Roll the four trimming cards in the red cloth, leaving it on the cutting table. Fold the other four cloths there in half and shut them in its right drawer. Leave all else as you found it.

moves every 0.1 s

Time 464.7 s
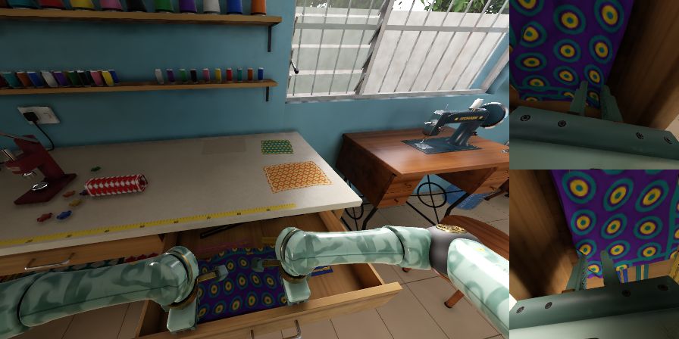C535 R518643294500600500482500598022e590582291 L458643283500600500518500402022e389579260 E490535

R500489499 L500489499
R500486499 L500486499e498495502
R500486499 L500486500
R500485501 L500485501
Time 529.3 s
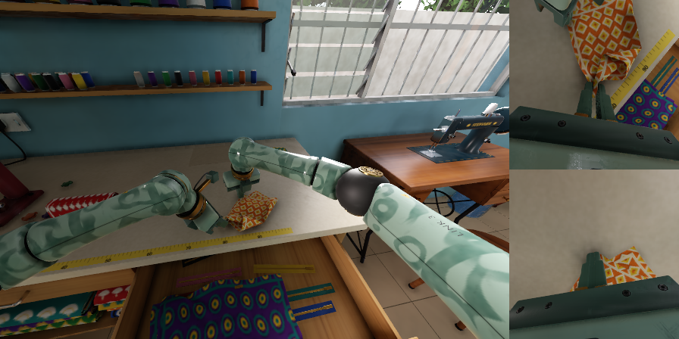C535 R482614360490597522590500543000e548558307 L473609327538587533565500424008e393568269 E490535

hold
hold
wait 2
R500500500
hold
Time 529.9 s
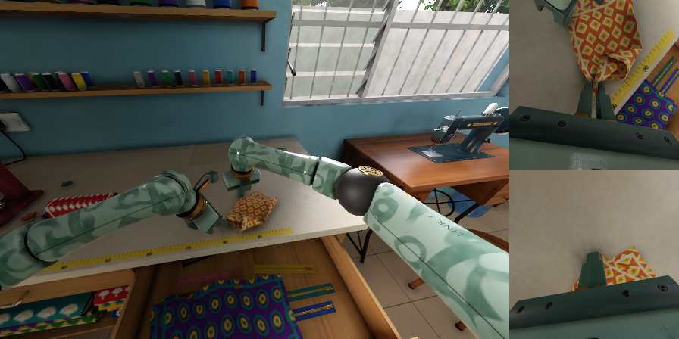C535 R482613360490597522590500543000e548558307 L473609327538587533565500424008e393568268 E490535

R496500501 L496499500
R492501502 L492499502
R490501502 L491500502
R489501502 L491500502
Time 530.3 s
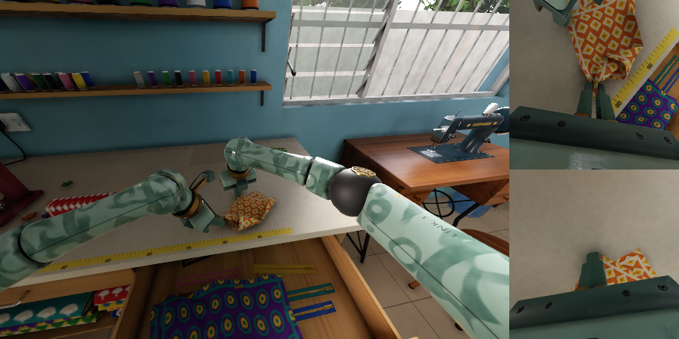C535 R479614361490597522590500543000e544558307 L470609328538587533565500424008e391568267 E490535

R489501503 L490499503
R489500503 L490499503
R489500503 L491500502
R489500503 L491500502
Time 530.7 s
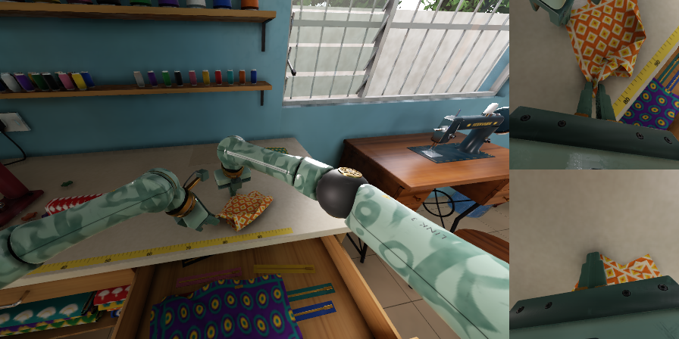C535 R474613362490597522590500543000e537557305 L465609329538587533565500424008e389568266 E490535

R489500502 L490499503
R489500502 L490499503
R490500503 L491499502
R490500503 L491499502
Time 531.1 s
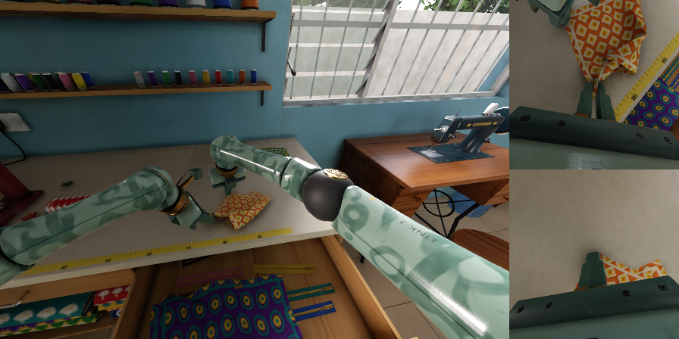C535 R470613363490597522590500543000e529556303 L462609330538587533565500424008e387568264 E490535

hold
R498500500 L498500500
hold
hold
hold
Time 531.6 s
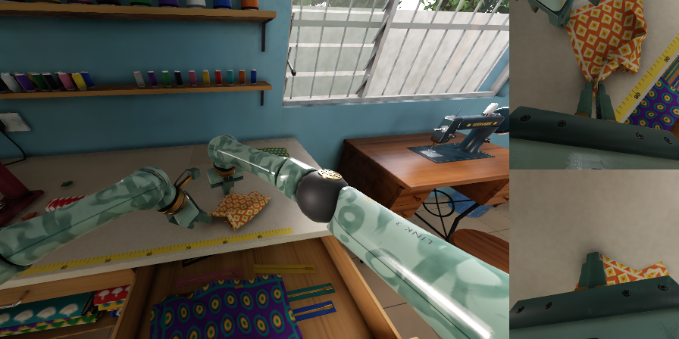C535 R468613364490597522590500543000e526556302 L460609331538587533565500424008e387568264 E490535

R500496500
R500493499500499500510
R500491498500497500507
R500492498500494500505
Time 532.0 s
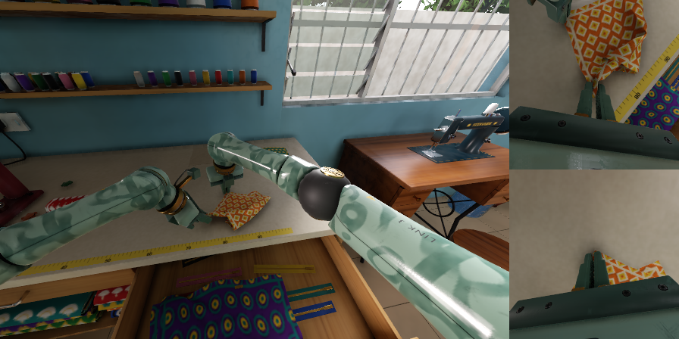C535 R468611363490597522589500545003e527555302 L460609331538587533565500424008e387568263 E490535

R500495497499490500500
R500497495499486499507
R501498494499485499500
R500498494499484499507
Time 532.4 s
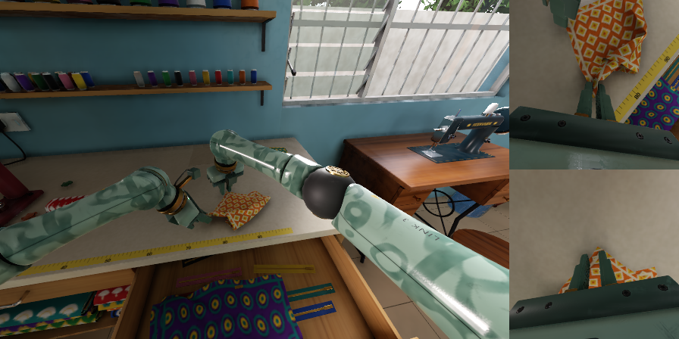C535 R468610361486597517577500563024e529555303 L460609331538587533565500424008e387568264 E490535

R500499494499484499500
R500499494499485499507
R501498494499485499500
R501498494499485499507
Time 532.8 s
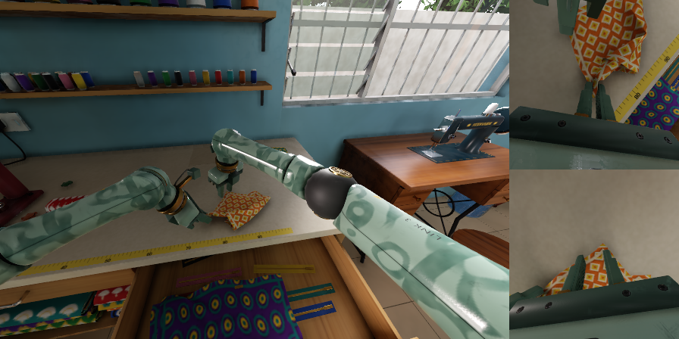C535 R468609359484598513560500580038e531556303 L460609331538587533565500424008e387568263 E490535

R500499494499485499500
R500499494499484499507
R500499494499484499500
R501500495499486499500
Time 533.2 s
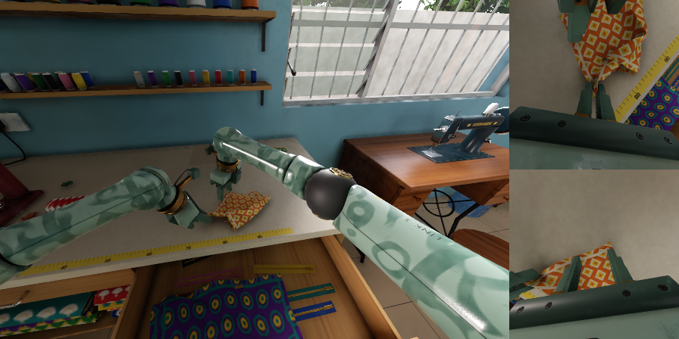C535 R468609357483598507540500592044e531556303 L460609331538587533565500424008e387568263 E490535

R500502496499490499500
R500505497500494499500
R500508498
R501508499
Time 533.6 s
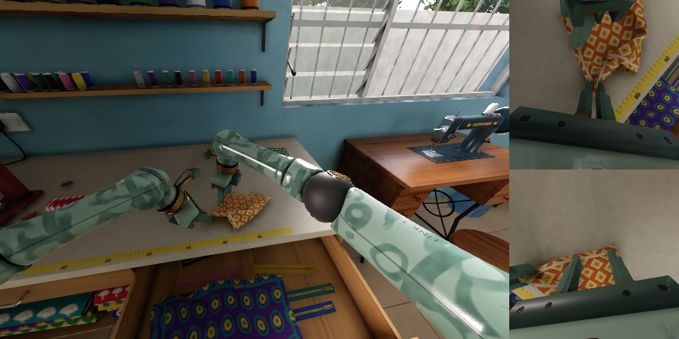C535 R468612356483598505532500595044e530557303 L460609331538587533565500424008e387568264 E490535

R501505500
hold
hold
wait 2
R500501499
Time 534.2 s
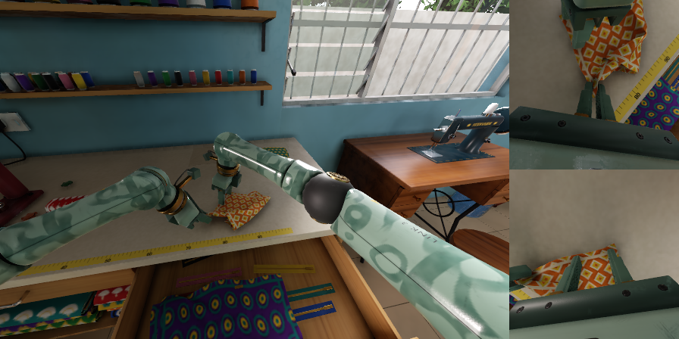C535 R469613356483598506533500595044e530558303 L460609331538587533565500424008e387568263 E490535

R500502499
R500503500
R499502500
R499503500
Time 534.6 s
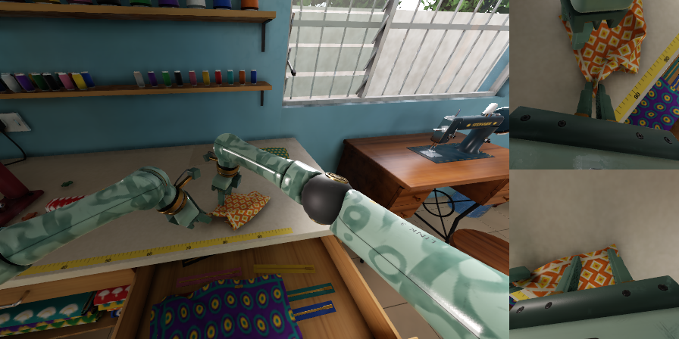C535 R468614356483598506533500595044e529558303 L460609331538587533565500424008e386568264 E490535

R500503499500500500496
hold
R500503498500500500494
hold
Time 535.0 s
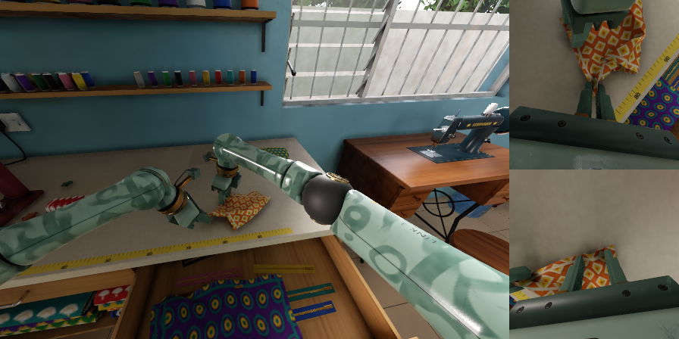C535 R468614356483598506532500595034e530559303 L460609331538587533565500424008e387568264 E490535

R500502498500500500495
R500502497
R500503497500500500494
hold
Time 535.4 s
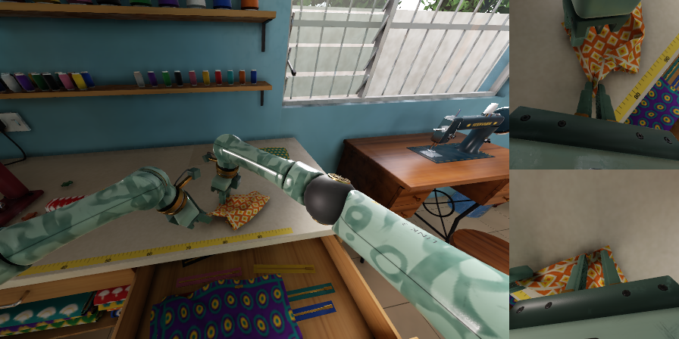C535 R468614355483598506532500595023e531559303 L460609331538587533565500424008e387568264 E490535

R500502498500500500494
R500503497
R500503497499500500495
hold
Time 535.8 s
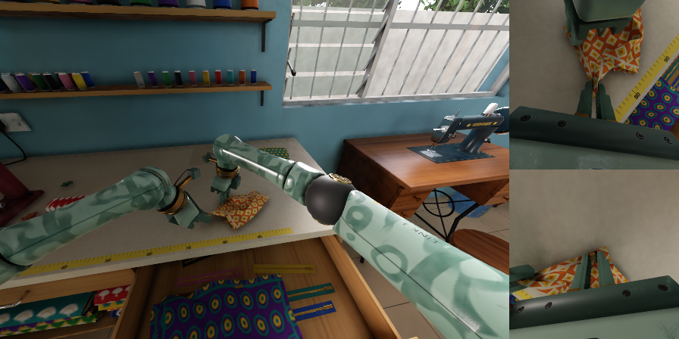C535 R468614354483598505532500595012e531559303 L460609331538587533565500424008e386568264 E490535

R499502498500500500496
R499502497
R500502497500500500495
R500503497
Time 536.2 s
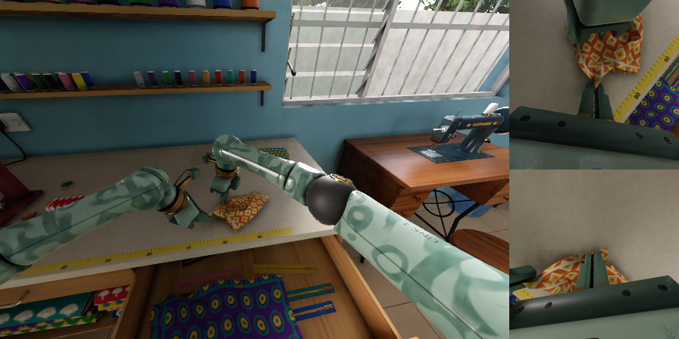C535 R468614354483598506532500595002e532560303 L460609331538587533565500424004e387568264 E490535

L500499500500500500495
hold
R500502499
hold
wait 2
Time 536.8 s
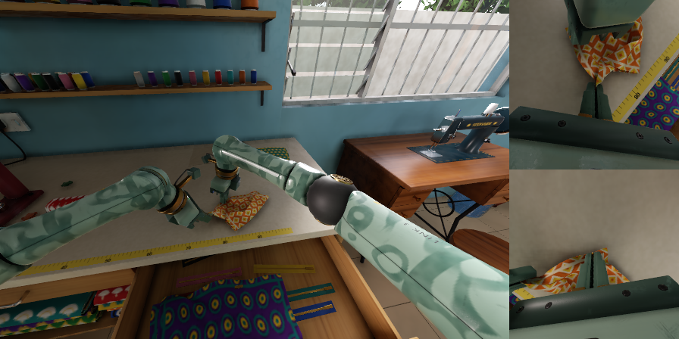C535 R468614353483598506532500595002e532560303 L460609331538587533565500424002e387568264 E490535

R501496499 L501495500
R502489499 L502489500
R503484500 L503486499
R503482499500501500500 L503486498
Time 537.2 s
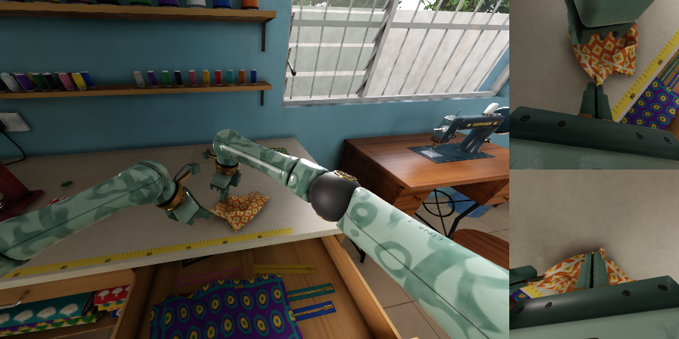C535 R469609353483598506533500595002e534558304 L461605331538587533565500424002e387566264 E490535

R505482497500503500500 L503484498500502500500
R507480495500507500500 L504482497500505501500
R511479493500511500500 L505480495499507501500
R513478491499514500500 L505479494499508501500
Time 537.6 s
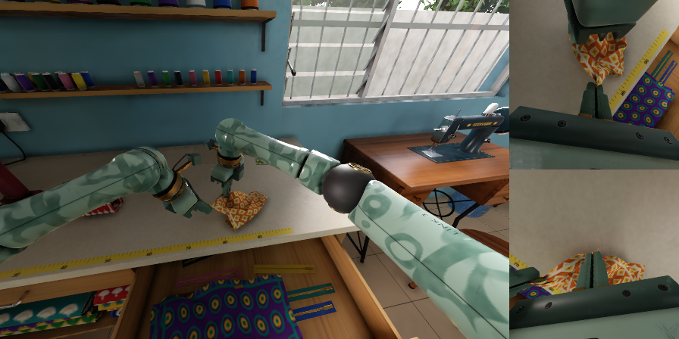C535 R472600351484598508544500590002e540555306 L463597329539587529559500419002e387561266 E490535

R515477491499515500500 L505478494500508502500
R515476490499516499500 L505478494499508502500
R515476489499516499500 L506478494499508501500
R515476489500516500500 L506477494499508501500
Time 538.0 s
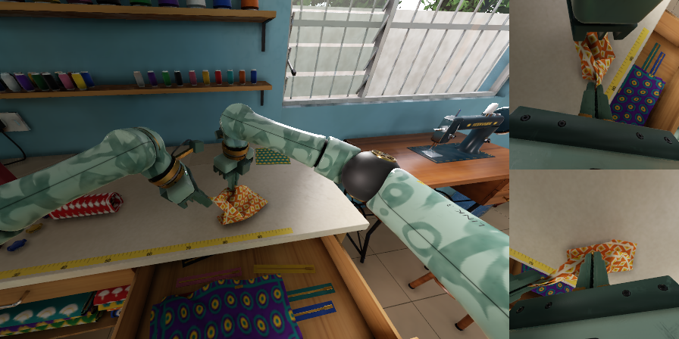C535 R479590347487598511564500577002e548550308 L465587327541588523549501413002e388555268 E490535

R516476490500516500500 L505478493499508501500
R516476489499516500500 L505477493500508501500
R515476488499516500500 L505476493500508501500
R515475487499515500500 L506475493499507501500
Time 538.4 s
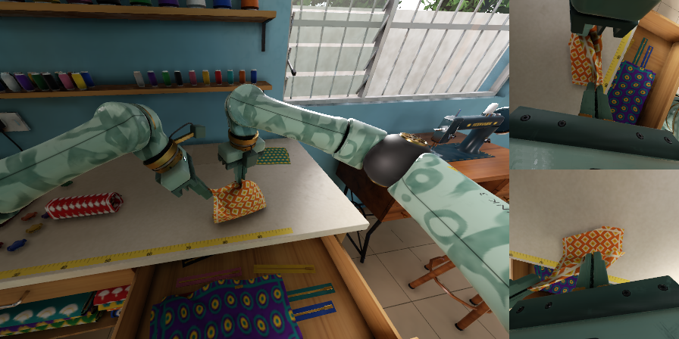C535 R485580342489598514581500559002e557541308 L467577324542589518538501407002e390549270 E490535

R514474486499513500500 L506476493499506501500
R513473485500511500500 L506476493500505501500
R513472484500511499500 L506474492500505501500
R513472484499511499500 L506474492500505501500
